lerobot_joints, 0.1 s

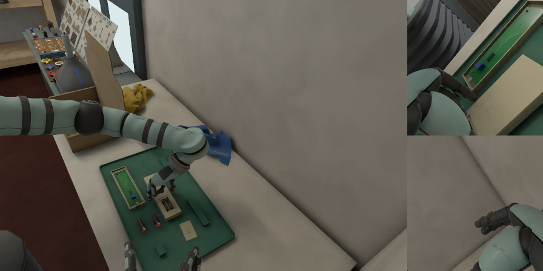R joints 17 -7 -3 139 49 -84 91, 456 -60 290, 33 93 -15, 94 -33 -1, 81, tips 13 -10 103, 18 89 104, 3 90 105. L joints 63 38 -52 56 146 -141 -81, 492 244 26, 0 0 -100, 96 28 0, 40, tips 12 -3 105, 12 -75 106, 6 -36 62. Torso joints 236. Base. Camera 440 -245 678, 25 72 -64, 96 -27 7
{"right_j1.pos": 17.4, "right_j2.pos": -6.8, "right_j3.pos": -2.6, "right_j4.pos": 139.2, "right_j5.pos": 49.1, "right_j6.pos": -84.2, "right_j7.pos": 91.0, "right_grip.pos": 100, "right_thumb_x.pos": 12.6, "right_thumb_y.pos": -10.3, "right_thumb_z.pos": 103.3, "right_index_x.pos": 17.8, "right_index_y.pos": 89.0, "right_index_z.pos": 104.3, "right_middle_x.pos": 3.4, "right_middle_y.pos": 89.6, "right_middle_z.pos": 105.3, "left_j1.pos": 62.7, "left_j2.pos": 38.1, "left_j3.pos": -52.2, "left_j4.pos": 55.8, "left_j5.pos": 145.7, "left_j6.pos": -141.0, "left_j7.pos": -81.4, "left_grip.pos": 50, "left_thumb_x.pos": 12.5, "left_thumb_y.pos": -3.1, "left_thumb_z.pos": 104.7, "left_index_x.pos": 12.3, "left_index_y.pos": -75.0, "left_index_z.pos": 105.5, "left_middle_x.pos": 5.5, "left_middle_y.pos": -36.3, "left_middle_z.pos": 62.0, "t1.pos": 236.1, "forward.pos": 0.0, "left.pos": 0.0, "turn_left.pos": 0.0}

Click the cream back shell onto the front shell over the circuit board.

{"right_j1.pos": 17.4, "right_j2.pos": -6.8, "right_j3.pos": -2.6, "right_j4.pos": 139.2, "right_j5.pos": 49.1, "right_j6.pos": -84.2, "right_j7.pos": 91.0, "right_grip.pos": 100, "right_thumb_x.pos": 12.6, "right_thumb_y.pos": -10.3, "right_thumb_z.pos": 103.3, "right_index_x.pos": 17.8, "right_index_y.pos": 89.0, "right_index_z.pos": 104.3, "right_middle_x.pos": 3.4, "right_middle_y.pos": 89.6, "right_middle_z.pos": 105.3, "left_j1.pos": 62.2, "left_j2.pos": 37.6, "left_j3.pos": -51.8, "left_j4.pos": 55.5, "left_j5.pos": 144.5, "left_j6.pos": -140.5, "left_j7.pos": -82.1, "left_grip.pos": 50, "left_thumb_x.pos": 12.5, "left_thumb_y.pos": -4.1, "left_thumb_z.pos": 104.6, "left_index_x.pos": 12.3, "left_index_y.pos": -75.2, "left_index_z.pos": 105.5, "left_middle_x.pos": 5.5, "left_middle_y.pos": -36.3, "left_middle_z.pos": 62.1, "t1.pos": 236.1, "forward.pos": -0.1, "left.pos": 0.0, "turn_left.pos": 0.0}
